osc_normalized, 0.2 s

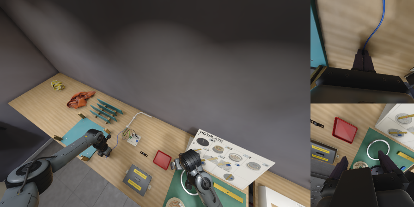R 274 -167 212, 0 0 -100, 0 -100 0, 94. L 441 344 13, -17 10 -98, -51 -86 0, 7. Base. Camera 232 -10 917, 58 -8 -81, -14 -99 0

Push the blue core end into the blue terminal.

[0.000, 0.000, 0.000, 0.000, 0.000, 0.000, -1.00, 0.018, -0.037, 0.089, -0.084, -0.130, 0.000, 1.00, 0.000, 0.000, 0.000]
